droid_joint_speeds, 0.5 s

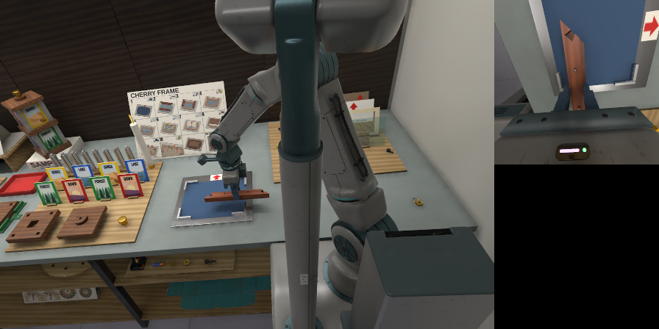R joints -35 23 16 117 -9 42 -34, 348 324 72, -1 0 -100, 100 0 -1, 24. Torso joints 445. Base. Camera -361 178 768, 77 10 -63, 3 -99 -13

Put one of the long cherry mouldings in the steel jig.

[-0.32, 0.25, 0.02, -0.32, -0.09, 0.08, 0.33, 1.00, 0.000, 0.000, 0.000, 0.000]
